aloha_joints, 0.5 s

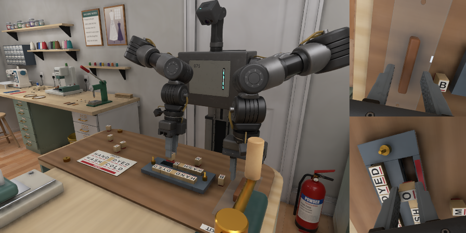R joints 107 -9 -110 81 -70 11 90, 537 49 78, 15 0 -99, -99 -2 -15, 23. L joints 109 36 -118 98 -71 13 -29, 545 304 67, 0 0 -100, 2 -100 0, 40. Torso joints 721. Base. Camera 1103 445 433, -79 -53 -30, -55 84 -2
[1.901, 0.634, -2.065, 1.704, -1.242, 0.224, -0.506, 0.37, 1.861, -0.162, -1.921, 1.415, -1.221, 0.191, 1.564, 0.21, 0.721, 0.000, 0.000, 0.000]

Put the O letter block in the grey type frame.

[1.901, 0.634, -2.065, 1.704, -1.242, 0.224, -0.506, 0.37, 1.839, -0.158, -1.931, 1.426, -1.206, 0.158, 1.563, 0.18, 0.721, 0.000, 0.000, 0.000]
